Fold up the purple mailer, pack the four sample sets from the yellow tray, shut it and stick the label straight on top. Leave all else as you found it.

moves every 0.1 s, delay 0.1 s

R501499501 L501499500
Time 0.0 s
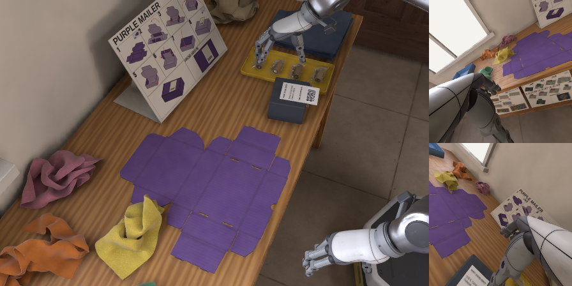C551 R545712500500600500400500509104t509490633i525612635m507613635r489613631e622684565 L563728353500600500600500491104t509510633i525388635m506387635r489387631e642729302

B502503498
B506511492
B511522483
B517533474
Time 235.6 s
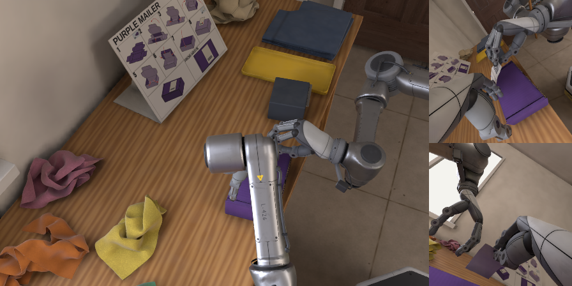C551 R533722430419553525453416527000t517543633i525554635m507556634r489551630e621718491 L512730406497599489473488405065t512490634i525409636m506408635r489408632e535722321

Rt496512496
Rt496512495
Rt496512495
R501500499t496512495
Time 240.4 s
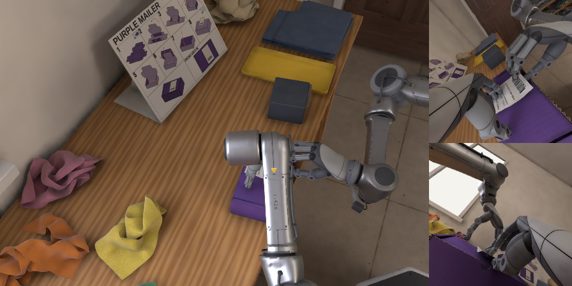C551 R546741427419552525453415523023t515529634i524569635m507568635r489569631e628730491 L523744424498600494473494404070t512490634i526401635m508407634r489408632e539729329

R513498496t500501499 Li498505500m497498503
Rt500502500 Li498506500
Rt500502501 Li499507500
Rt500502501 Li499508501m498497503
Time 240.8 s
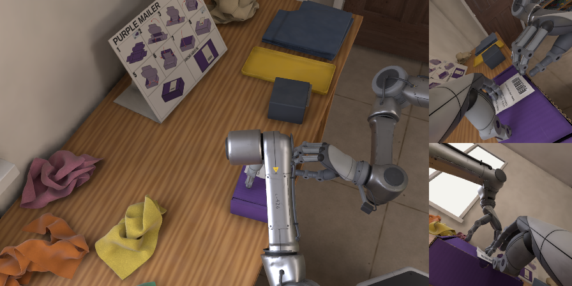C551 R551740426419553525452415524022t515531633i524569635m507568635r489569631e629731490 L523744425497600494473493404068t512490634i525402635m507408634r489408632e539729330

Li499509501
Li499510501
Li499511500m498496503
R498501499 Li499511500
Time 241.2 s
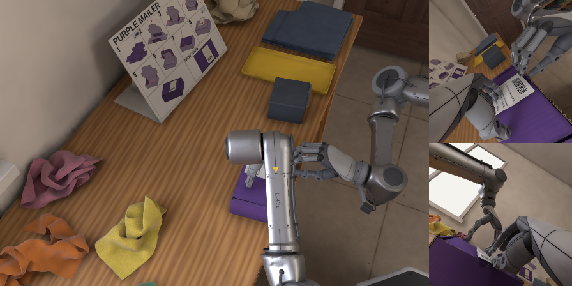C551 R550740426419553525452415524020t516532634i524569635m507568635r489569631e629731490 L523744425497600494473493404068t512490634i525403635m507409635r489408632e539729330

Li499512500m498495504
R498501499 Li500510500
hold
hold
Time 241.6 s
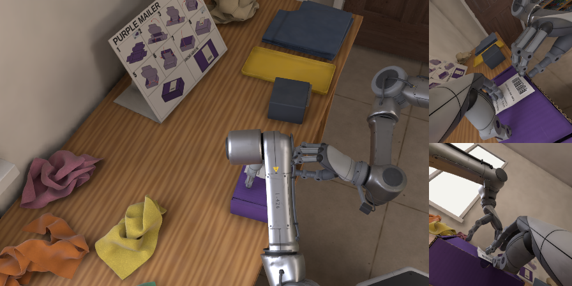C551 R550741425419553525452415524020t516532634i524569635m507568635r489569631e629731490 L523744425497600494473493404063t512490634i524413635m507408635r489408632e539729330

R508505495502499497500t500501500i500499500m499499500r500499500 L497514496494499500500i501496500
R515510491504498495500t501505500i500496500m499496500r500495500 L498513497i501493500
R515514490504498495500 L499512497
R509516493503498496500t501505500i500496500m500496500r500495500e501504498 L500511497i500496500
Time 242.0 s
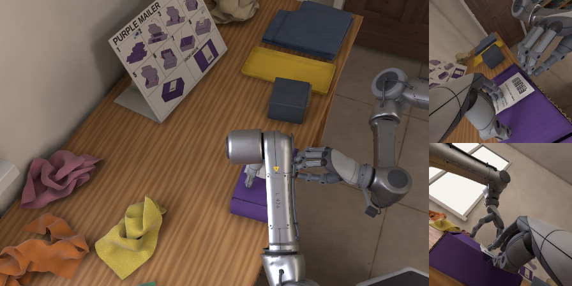C551 R554743423421556525448417520015t516535634i525566635m506566635r489566631e629733490 L523744425496600493473493404064t512490634i525411635m507408635r489408632e539728330

R502519497t501504500i500496500m500496500r500495500e501504498 L500510498
R497521500t501504500i500496500m500496500r500495500e503505498 L501509498495500499500
R496523501t501504500i500495500m500496500r500495500e505508498
R496521501t501504500i500495500m500496500r500495500e504507498 L501509497
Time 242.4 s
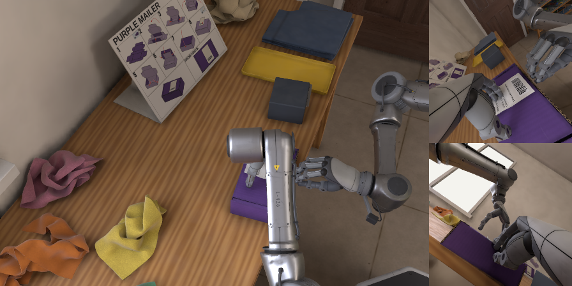C551 R554751422422557525446418518004t517541634i525561635m506561635r489560631e630735489 L524743425497600492472492404065t512490634i525408635m505409636r489408632e539728330

R495513501t501504500i500495500m500496500 L506510495m500494503
R494505501m500498500 L512510494
R494500502t501510497i499494498m500498499 L517510493m501494503
R494500502t503525489i497487494m500495498 L519510492m503494503
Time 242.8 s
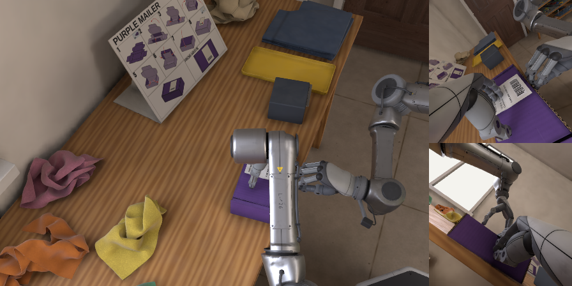C551 R553756423422557525446418518000t517544635i524555635m506554634r489556631e631737488 L526743424496600492473491404065t512490634i525408635m503409636r489408632e539729329

R492501503t502519492i498491496m500498499 L518510492
R491501503t502509497i500497499m500502501 L518510493
R489502504t500502499i501501501m500505503 L519511493m503496502
R488502505i501502501m501505503 L518511494i501500501m503496501
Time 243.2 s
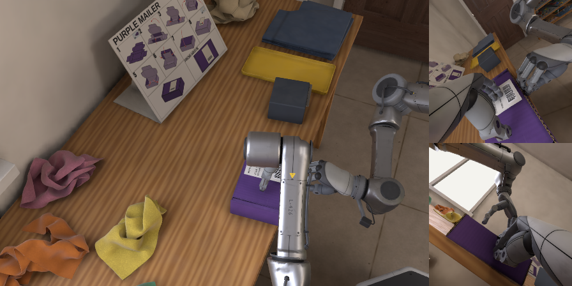C551 R552755423422557525446418518000t517544634i524553634m506551632r489556631e631737488 L533743422496600492474492404066t512490634i525408635m503407636r489408632e540731327

Ri501503500 L512511495m504496501
Lm504497501
Ri500501500
Lm505498502
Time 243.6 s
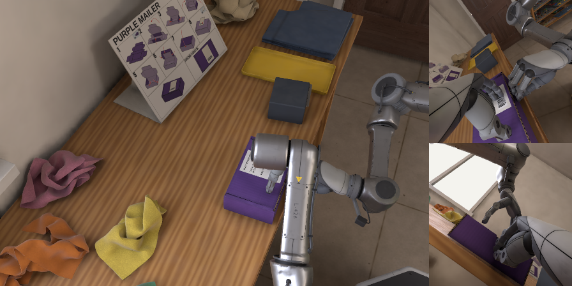C551 R549756424422557525446418518000t517544634i525555634m506552633r489556631e630736488 L536744421496600492474491404066t512490634i525408636m505406635r489408632e540733326

R499500502
R506500508e505494507 Lm504498502
R514500515e513492513 L502507498496501500500m503498502
R519498520i500499500m500502501e520491518 L503507498497501502500
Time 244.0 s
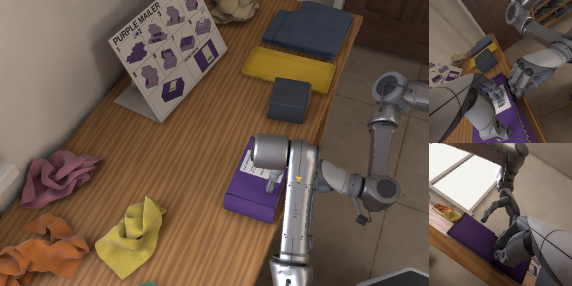C551 R551756426422557525446418518000t518544634i525556635m507554634r489556631e631735489 L536744420496600492473491404066t512490634i525408636m508407635r489408632e540733326

R521496523500500499500e523488521 L505507497498502504500m501498502
R518490527499498496500t500499499i500502500m500504500r500503500e526476527 L505507496499503505500i499500499
R513484532498496493500t499492500i501508500m500509500r500509500e530463532 L505507497499503506500m501498501
R510478537498496491500t498488501i501512501m500512501r500512500e534450535 L504506497499503506500m501498501
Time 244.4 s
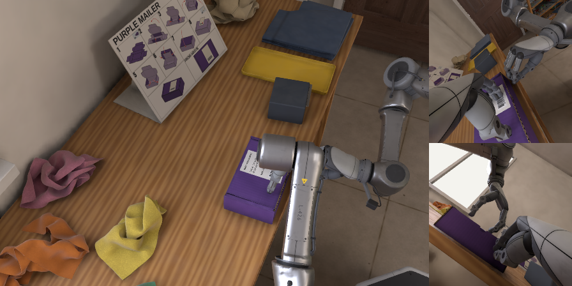C551 R559754436424560523442420517000t518544633i525558635m507558635r489558631e640730498 L537744420490599494472491404066t512490634i524408635m508408636r489408632e541733325

R510475540498495489500i500510501r500510500e540442533 L505506497499503506500i501500500
R511474542498495489500i499505500m500505500e547438530 L504506497499503507500m500497501
R510476539497495490500e548443522 L505506497499503506500
R507483525498497494500e532462512 L503506497499502504500i503500501m500498500
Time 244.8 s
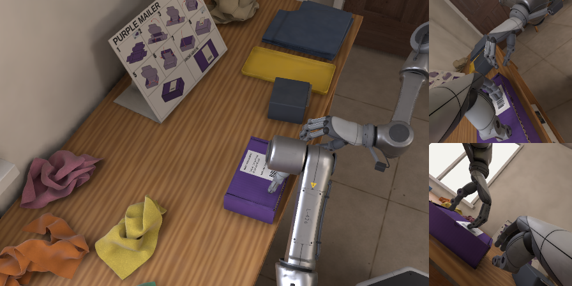C551 R563745452432571516430430515019t516533635i525569636m507568635r489569631e657707511 L538744420481598497470491405066t512490634i523408635m508408636r489408632e541734323

R503493510 Lm500498499
Lm499500499
R499500499 Li504500501m499502499
L501506498
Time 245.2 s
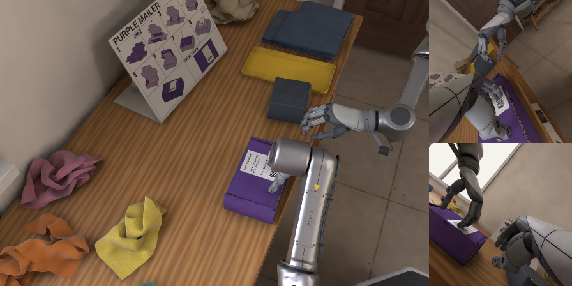C551 R564742456434574514427433515020t516533635i525569635m507569635r489570631e665698514 L538744420479598498470492405066t512490634i524408635m507406636r489408632e541735323

hold
Li504500501
R501499498
hold
R501499499
hold
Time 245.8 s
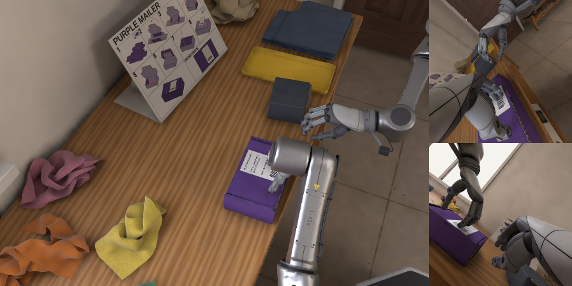C551 R565742456434574514427433515020t516533635i525569635m507569635r489570631e665698514 L538744420479598498470492405065t512490634i524409636m507408635r489408632e541735323

hold
R498495503500499497500t500497500i500503500m500503500r500503500 L501494497i504499500
R497489506500497495500t499494500i500506500m500506500r500506500 L501482496t500502500i504497500m500498500r500498500
R497485508499497494500t499491499i500509500m500509500r500509500 L498472491498498500500t499505500i501494500m500495500r500494500
R498485508499497494500t498490499i500510500m500510500r500510500 L496472484500494499500t499508500i498492500m500492500r500491500
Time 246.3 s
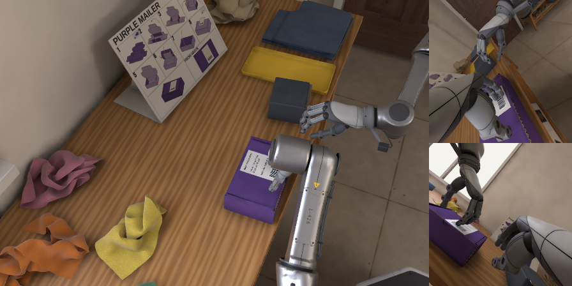C551 R564740457437576512425436514026t515530635i525572635m507572635r489573631e667694515 L538741420479598497469490405066t512490634i528408636m507408635r489408632e540733323

R497486508499497494500t498489500i500511500m500511500r500510500 L492476475502489497500t498510500i497490500m500490500r500490500
R496486507500497494500t498489500i500511500m500511500r500510500 L488481468502485495500t498511500i498490500m500490500r500490500
R496486507500497494500t498489500i500510500m500510500r500511500 L486482464502484495500t498510499i499490499m500490500r500490500
R496486508500497494500t498490500i500510500m500510500r500511500 L487483463503484495500t499508499i499493499m500491500r500492500
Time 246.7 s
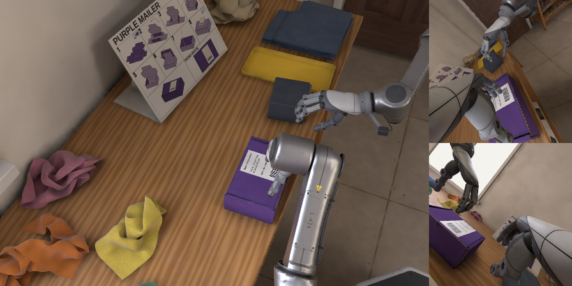C551 R563735461443582509419442511053t513516634i525586636m507586635r489586631e671685515 L535731411483599496483493402091t510502634i526395636m507396635r489395632e538729317

R497486508499497494500t498490500i500510500m500510500r500511500e506477498 L488483463503483495500e502501473
R497486508499497494500t498490500i500511500m500511500r500510500 L487482463503483495500e502500475
R497486508499497494500t498489500i500511500m500511500r500510500 L487482463502483495500e501494471
R496486509500497494500t498489499i500508500m500511500r500510500 L487483463502484495500e499483462
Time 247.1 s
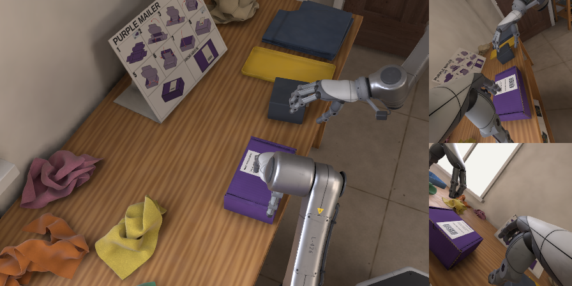C551 R561730464450587505414450508081t511503634i525600636m507600635r489600632e674676514 L530724396491600497506498400104t509510633i525388635m507387635r489387632e538729306

R496486508500497494500t499491499i500506500m500509500r500509500 L487483463502484495500e500482461
R497486508500497494500i500506499 L488484465503485495500
R497487508500497494500 L493489477502490497500
R497487508499497495500
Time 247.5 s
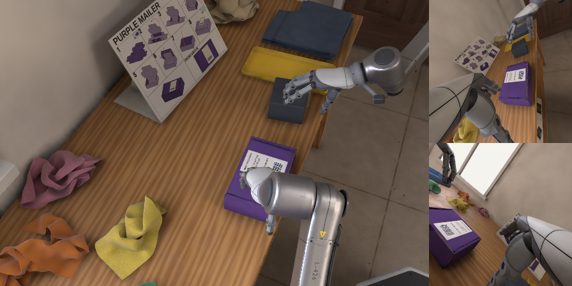C551 R560725468458591503409458505104t509490633i525611635m507612635r489612632e676668513 L524718382499600500528501404104t509510633i525388635m507387635r489387632e538723291

R498491505i500501500
R500496502500500499500
hold
hold
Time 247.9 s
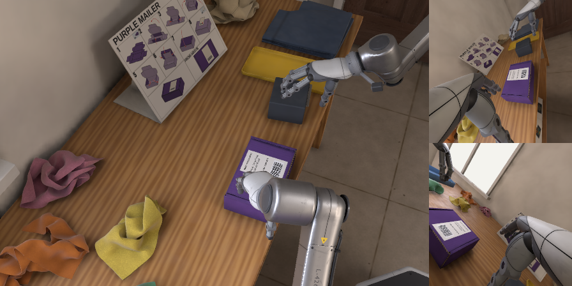C551 R559722470462593501407462503104t509490633i525612635m507612635r489613632e677664512 L523717380500600501531501405104t509510633i525388635m507387635r489387632e539723289

R501499499500500500500
hold
hold
hold
